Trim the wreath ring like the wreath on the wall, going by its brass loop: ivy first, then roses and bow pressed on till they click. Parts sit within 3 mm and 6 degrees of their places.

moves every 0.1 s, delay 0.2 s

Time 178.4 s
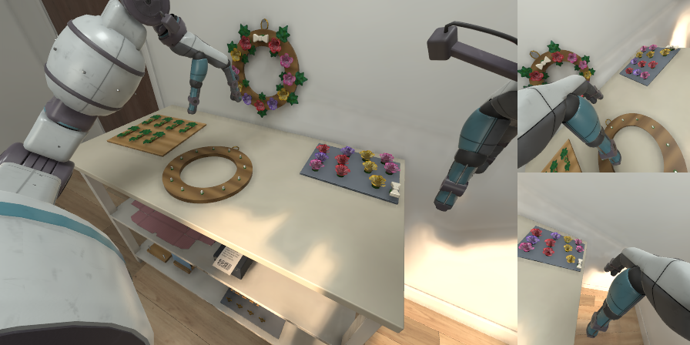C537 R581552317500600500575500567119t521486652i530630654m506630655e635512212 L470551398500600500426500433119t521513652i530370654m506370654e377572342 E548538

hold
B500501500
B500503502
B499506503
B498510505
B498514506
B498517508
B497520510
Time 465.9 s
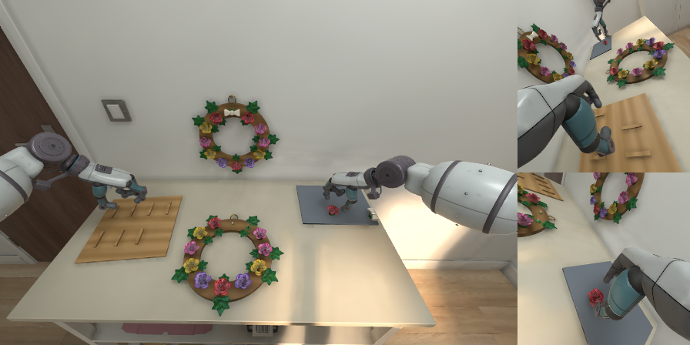C538 R574647394496600504435494576033t521522653i521595654m509555592e653567280 L390630374500600500407500464031t524477635i524407636m508445593e343576260 E500538

R500519500500502500500t500499500
R500519500
R500515500
R500508500
hold
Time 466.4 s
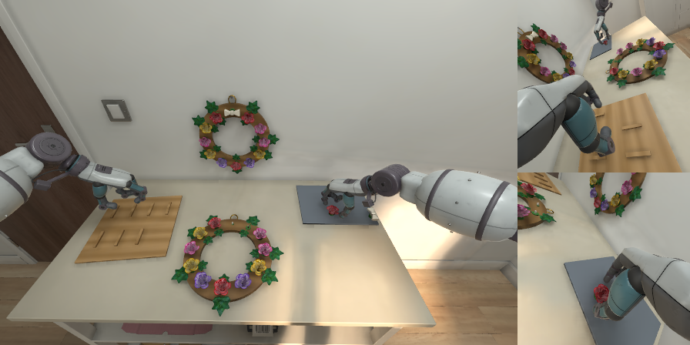C538 R574655394496600504438495578035t522520653i521596654m509555592e652570281 L390630374500600499407500464031t524477635i524407636m508445593e343576260 E500538

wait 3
Rt500504500i500497500
Rt500507500i501494500
Rt500510500i501491500
Rt500505500
Rt500499500i500501500
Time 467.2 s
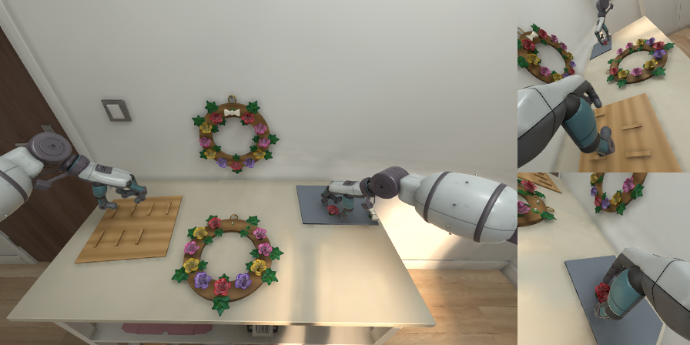C538 R574656394496600504438494578031t521523653i522594654m509555592e651571281 L390630374500600500407500464031t524477635i524407636m508445593e343576260 E500538

Rm500500499
hold
Rt500502500i500499500m500500498
hold
Ri499500500m500500502
Rm500500502
R500499500m500500501
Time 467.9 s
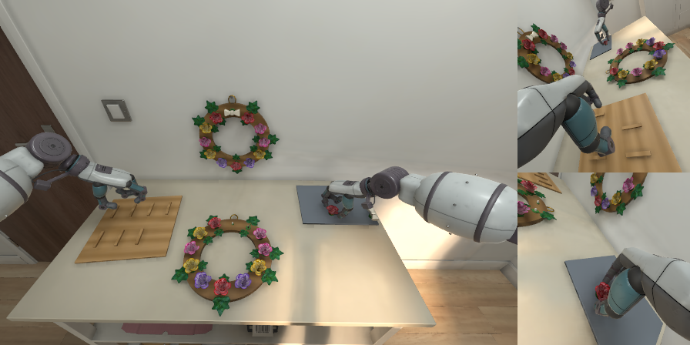C538 R574656394496600504438494578027t521526653i522592654m509555591e651571281 L391630374500600500407500464031t524477635i524407636m508445593e343576260 E500538

R500493500i500499500m500500499
R499484500500501500500m500500498e503491500
R493471499500503500500e504486500
R483463496500506500500e503486501
R462468492500510500500e497493507
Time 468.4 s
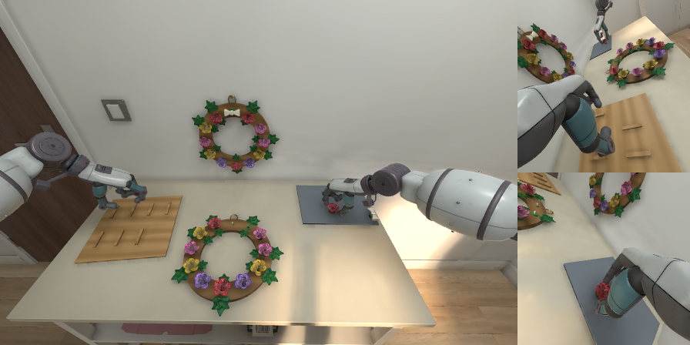C538 R574652394496600505438494578027t522526653i522592654m509554591e652569280 L390630374500600499407500464031t524477635i524407636m508445593e343576260 E500538

R444481488500514500500
R433493486500516500500
R432497486500516500500t500501500
R431500485500516500500e469523530
R431500485500516500500e463523533
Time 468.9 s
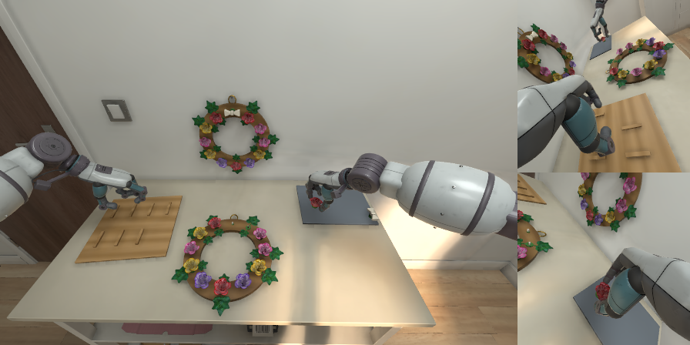C538 R551641389498600505456494590026t521526653i522592654m509554591e649569285 L391630374500600499407500464031t524477635i524407636m508445593e343576260 E500538

R431500485500516500500i500499500e456524535
R431500485500516500500e450525536
R431501485500516499500e444525537
R433502485500515499500e439524535
R439503486500514499500e440522530
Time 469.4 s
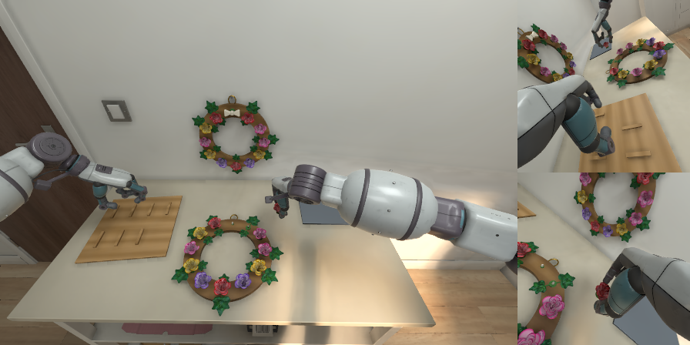C538 R516641381499600506483494598026t522527653i522592655m509554591e630581301 L390630374500600499407499464031t524477635i524407636m508445593e343576260 E500538

R448506488500512499500e446518523
R466511492499508499500e462515514
R483513497500505500500e480510506
R496511499500502500500e493506501
hold
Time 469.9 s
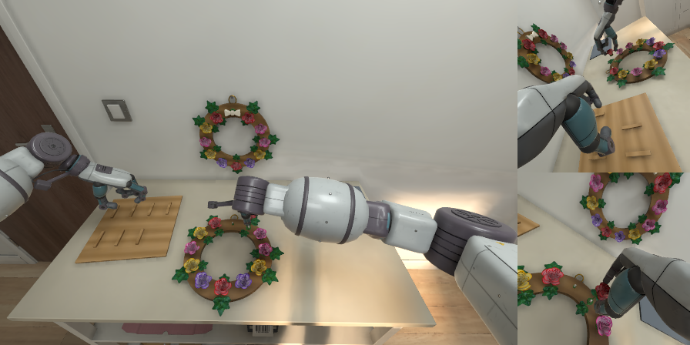C538 R492643376501600506503494600026t522527653i522592655m509554591e603591314 L391630374500600500407500464031t524477635i524407636m508445593e344576260 E500538

hold
hold
hold
R500504499
R501508498
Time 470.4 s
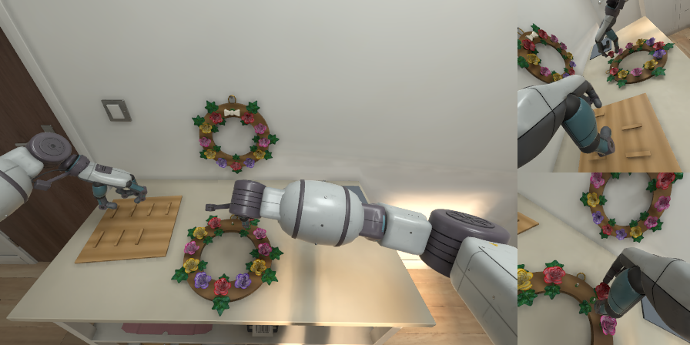C538 R491645376501600506504494600026t522527654i522592655m509554591e601592314 L391630374500600500407500464031t524477635i524407636m508445593e343576260 E500538

R501512497501500499500
R501511498
R500510499
R500507500
hold
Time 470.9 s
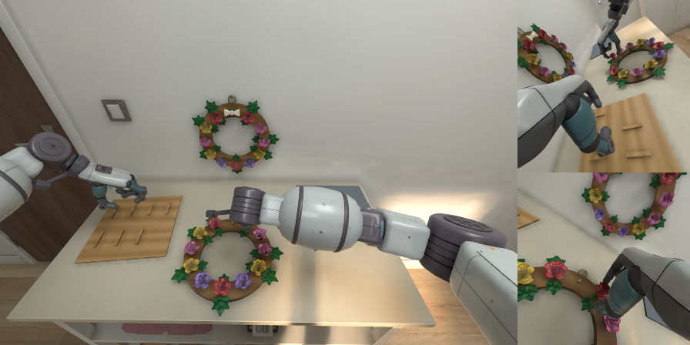C538 R491650375502600507504493600026t521527654i522592655m509554591e601594313 L390630374500600499407500464031t524477635i524407636m508445593e343576260 E500538

hold
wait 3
R500501501
hold
R500500500
hold
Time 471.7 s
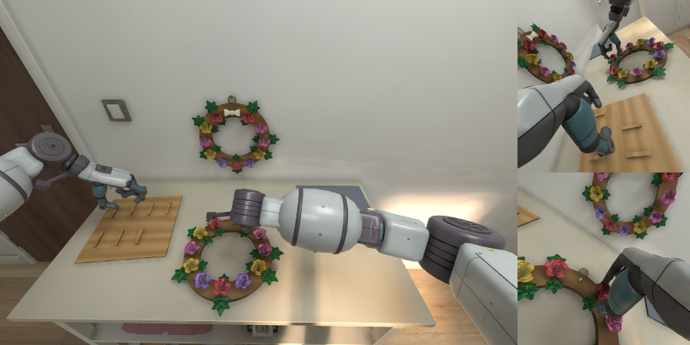C538 R491651375502600507504493600026t521527654i522592655m509554591e601595313 L390630374500600500407500464031t524477635i524407636m508445593e343576260 E500538

hold
R501501500
R501502500
R500503500
R500503500
hold
R500502500
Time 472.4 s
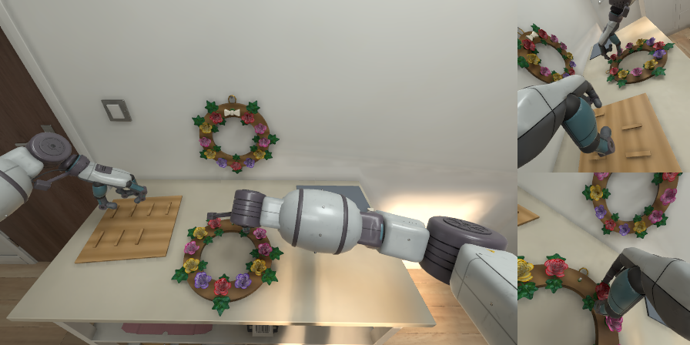C538 R491652375502600507504493600026t521527654i522592655m509554591e601596312 L390630374500600500407500464031t524477635i524407636m508445593e343576260 E500538

hold
hold
hold
hold
hold
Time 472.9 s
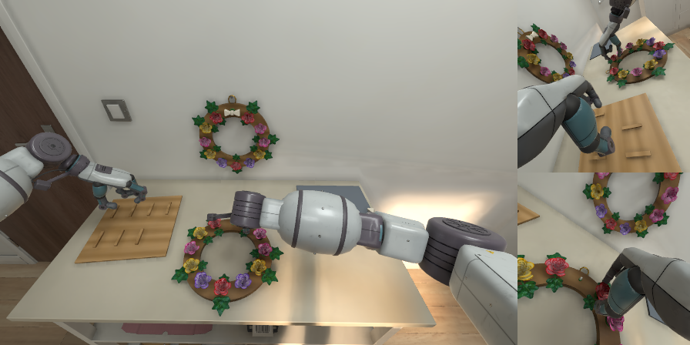C538 R491653375502600507504493600026t521527654i522592655m509554591e601596312 L391630374500600500407500464031t524477635i524407636m508445593e343576260 E500538

Rt500499500i500501500
hold
Rt500498500i500501500
Ri500502500
Rt500495500i500504500
Rt500495500m500500501
Ri500501500m500500502
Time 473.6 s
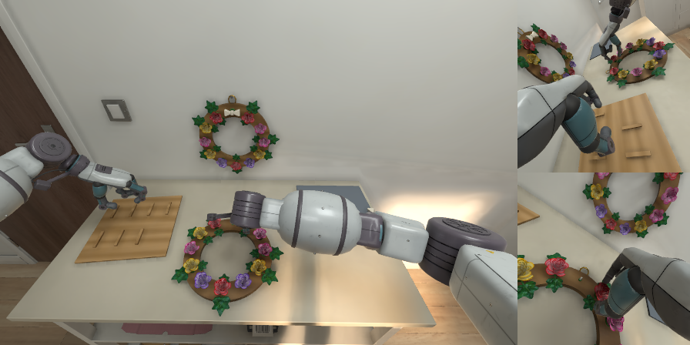C538 R491653375502600507504493600029t521525654i522593655m509554591e601596312 L391630374500600500407500464031t524477635i524407636m508445593e343576260 E500538

hold
R500499500
R501493501
R504486501500499500500e507490502
R519482502500493500500e525482497
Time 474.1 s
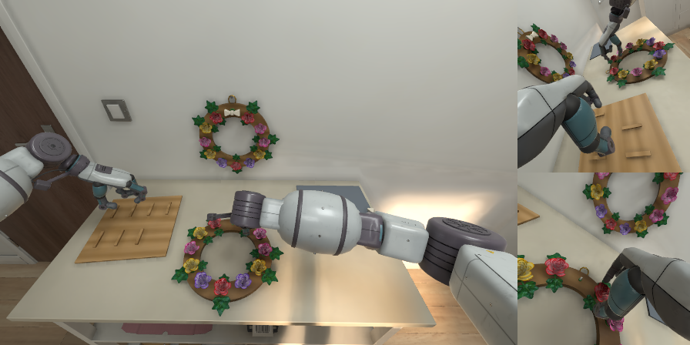C538 R491652375502600507504493600035t521520654i522596655m509554592e601596312 L390630374500600499407500464031t524477635i524407636m508445593e343576260 E500538

R537482504499486500500e546476487
R555489507498480500500e563472475
R565494508498475501500e570469465
R571499508498473501500e569467460
R571500508498473501500e562465459
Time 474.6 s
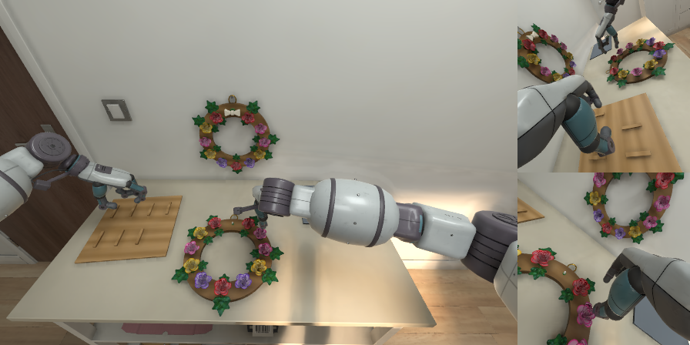C538 R507645377501600506483494598035t521520654i522596655m509554592e616587308 L391630374500600500407500464031t524477635i524407636m508445593e343576260 E500538

R569500508498474501500e551464463
R567499508498475501500e541465467
R562500507499476500500e531470474
R557500507499478500500e523471481
R554501507499480500500e516479485
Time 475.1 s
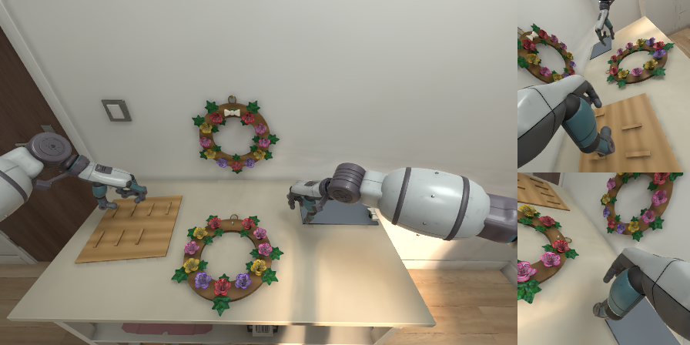C538 R541646380499600503441497581035t521520654i522596655m509554592e644570291 L391630374500600500407500464031t524477635i524407636m508445593e343576260 E500538

R553499508499481500500e512488486
R552500507499480500500e508499488
R555501507498479500500e505515488
R562501508498476499500e501520491
R568501508499474499500e497516499
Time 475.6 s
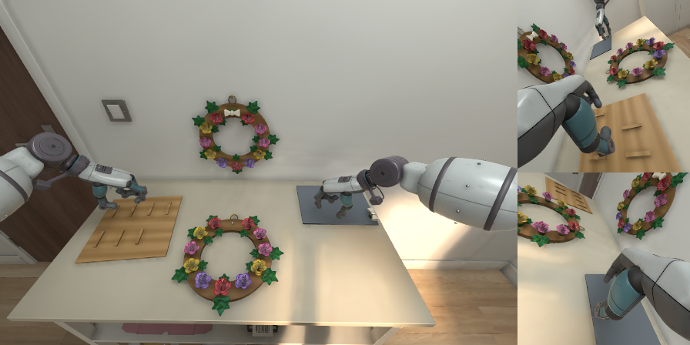C538 R568646384498600501417498555035t521520654i522596655m509554592e653562282 L391630374500600500407500464031t524477635i524407636m508445593e343576260 E500538

R570500509499473499500e493506508
R565501508499475498500e490503514
R558502507499478498500e488502518
R544505505499483498500
R528508503499488498500
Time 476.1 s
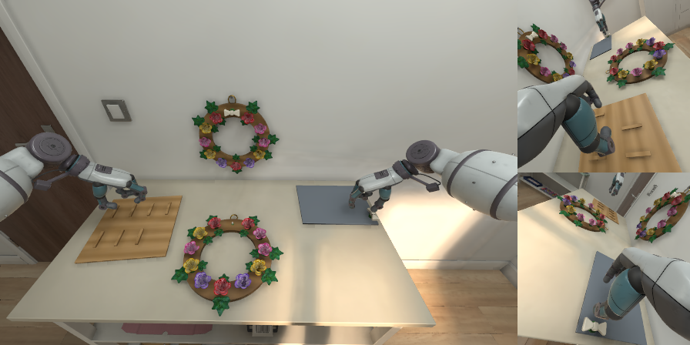C538 R600645388499600500401499515035t521520654i522596655m509554592e651568282 L390630374500600500407500464031t524477635i524407636m508445593e343576260 E500538

R514508502
R506504501499498498500
hold
hold
hold
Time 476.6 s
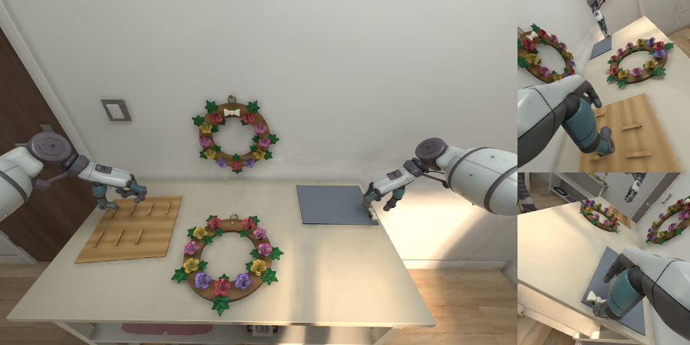C538 R611648389500600499400500500035t521520654i522596655m509554592e648569287 L390630374500600499407500464031t524477635i524407636m508445593e343576260 E500538

R501505502500499499500t500503500i500498500
R503510504t500507500i500495500
R503517505i500492500
R503521505500499500500t500505500i500495500
R501520503t500504500i501495500
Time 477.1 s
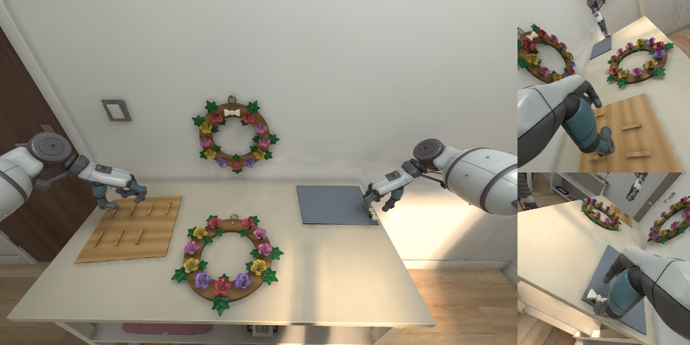C538 R612650390501600498400501500029t521524654i522592655m509554592e646570288 L391630374500600500407500464031t524477635i524407636m508445593e343576260 E500538

R501515501t500504500i501495500
R500507500t500501500i500499500
Rt500501500i500499500m500500499
Rt500502500i500499500m500500501
Rm499500500
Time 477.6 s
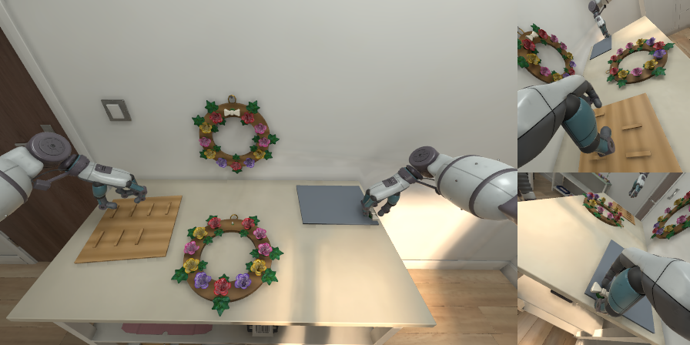C538 R612658391501600498400501499021t522529654i523586655m509554592e643574290 L390630374500600500407500464031t524477635i524407636m508445593e343576260 E500538

Rm500500499
Rt500503500i500498500m500500501
Rt499507499i500495500m500500501
R500500500t500509499i501491500
Rt500511500i501489500
Rt501500500i500499500m500500499
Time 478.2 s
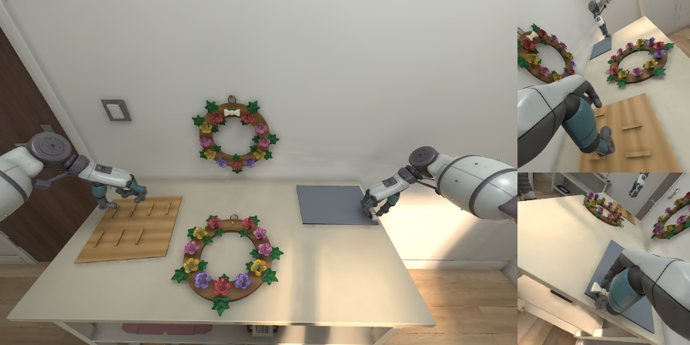C538 R612658391501600499400501499013t521535653i523582655m509554593e643574290 L390630374500600499407500464031t524477635i524407636m508445593e343576260 E500538

Rt500501500i500500499
Rt500501500i500499500m500500498
Ri500498500
Rt500502500
Rm500500499
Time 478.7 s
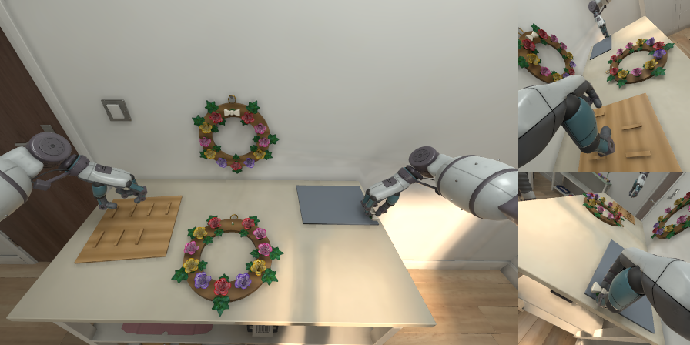C538 R612658391501600499400501499004t522541653i524576655m508554592e643574290 L391630374500600499407500464031t524477635i524407636m508445593e343576260 E500538

Ri500499500
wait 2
R500497500
R500493500
R500490500i500498500e503492499
R500491500
R500494500t499502499
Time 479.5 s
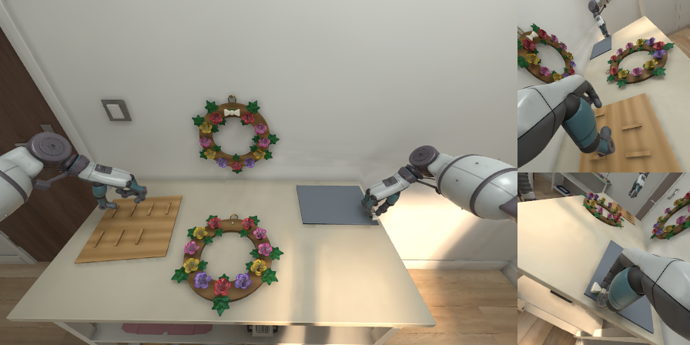C538 R612656391501600499400501499004t522541653i524576655m508554590e644574290 L391630374500600499407500464031t524477635i524407636m508445593e343576260 E500538

Rt500502499
hold
hold
R500493500
R499485500
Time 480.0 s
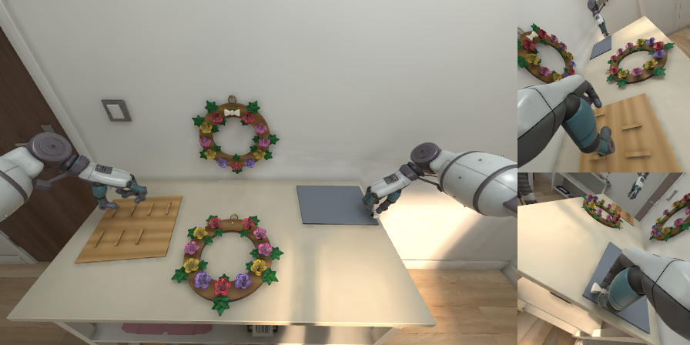C538 R612654391501600499400501499003t521542653i524575655m508554590e644572290 L391630374500600499407500464031t524477635i524407636m508445593e343576260 E500538

R491473500500504500500
R480469498500508500500
R460474497500514500500e514487486
R444486495500519500500e513491486
R434495495500522500500e509495489
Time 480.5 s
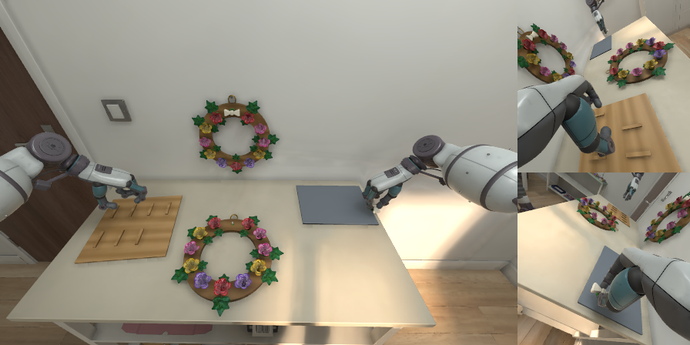C538 R609645391501600499400501504003t521542653i524575655m508554590e647569287 L390630374500600499407500464031t524477635i524407636m508445593e343576260 E500538

R433499495501523500500e506498493
R432499495501523501500e502497498
R432501494501523501500e498497504
R433500494501523501500t500501500e494497509
R433501494501522501500
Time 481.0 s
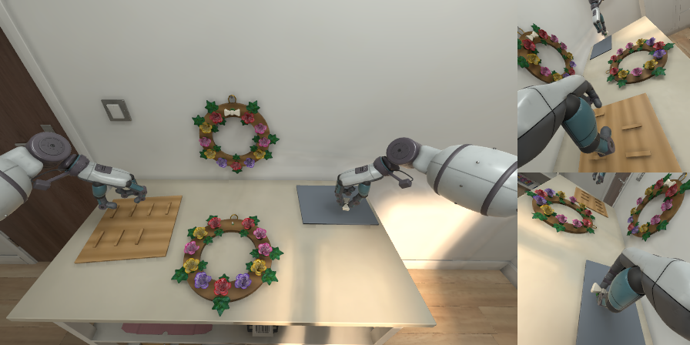C538 R578641388502600498408503540003t521542653i524575655m508554590e651565284 L390630374500600499407500464031t524477635i524407636m508445593e343576260 E500538

R433501495501522501500e484514516
R433501495501523501500e478521520
R432502495501523500500
R432500495501523500500
R432500495501523500500
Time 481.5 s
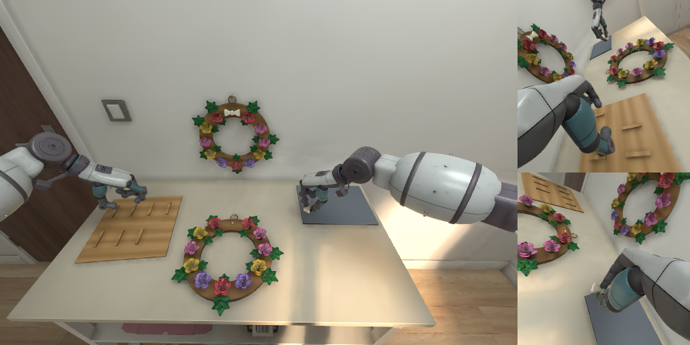C538 R545642385501600498431502572003t521542653i524575655m508554590e644569291 L390630374500600499407500464031t524477635i524407636m508445593e343576260 E500538

R432500495501523500500e454523533
R432502495501523500500e446523535
R432500495501523499500e439522535
R432502495500523499500e433523534
R432501495501523499500e428520531
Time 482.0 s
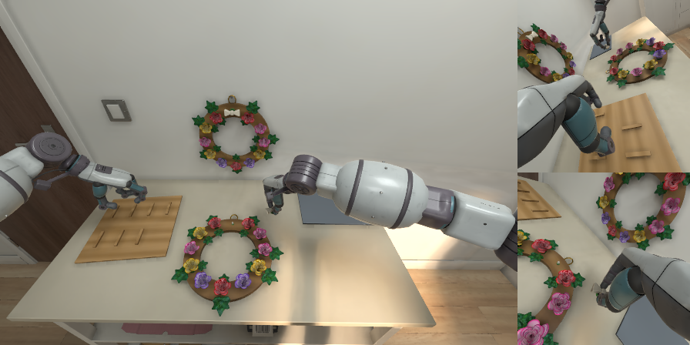C538 R511642383500600499464501593003t521542653i524575655m508554590e624580307 L390630374500600499407499464031t524477635i524407636m508445593e343576260 E500538

R439507495501521499500e431519525
R450510496501517499500
R469516497500512499500
R486516499500506499500
R498512500
